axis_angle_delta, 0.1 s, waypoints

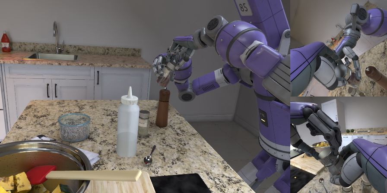R 480 -34 1159, 3 74 -67, 91 26 32, 39, tips 15 19 124, 23 73 125, 6 74 125, -10 43 56. L 460 -19 1212, 38 -25 -89, -33 86 -39, 32, tips 16 -22 124, 25 -71 125, 6 -69 125, -10 -43 56. Camera 697 848 1353, -15 -94 -30, -99 13 8

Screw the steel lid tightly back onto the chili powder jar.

right position: 0.0 0.0 0.1; rotation: 0.99 0.14 0.03 0.1; gripper: 2.5; thumb: 0.4 4.3 -1.7; index: -0.2 -2.3 -0.7; middle: 0.0 -2.2 -0.9; ring: 0.0 -0.1 0.0
left position: 0.0 -0.2 -0.2; rotation: 0.39 -0.26 -0.88 35.4; gripper: 1.8; thumb: 0.4 -4.2 -1.7; index: -0.3 2.4 -0.8; middle: -0.1 2.0 -0.8; ring: 0.0 0.0 0.0
